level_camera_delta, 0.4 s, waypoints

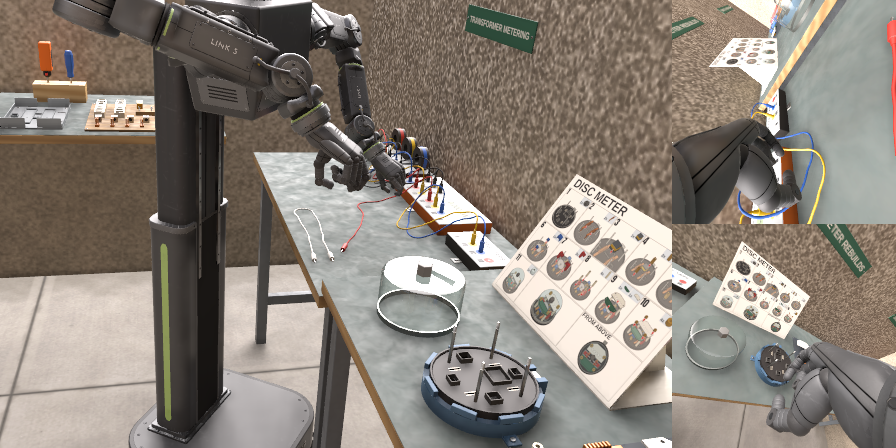R 38 379 992, 0 100 0, 98 0 -19, 12, tips 14 22 91, 14 57 92, 5 37 62, -8 34 55, -18 33 50. L 215 639 1682, 34 93 15, -60 9 80, 12, tips 14 -23 90, 14 -57 91, 6 -37 62, -8 -34 55, -18 -33 50. Base. Camera 731, 3 40 91, 100 -8 0

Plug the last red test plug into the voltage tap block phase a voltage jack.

R500500500500500500501t500499500i501500500m500500500r500500500l500500500 L445516429469471537499t500500501i500499500m500500500l500500500 B500500500
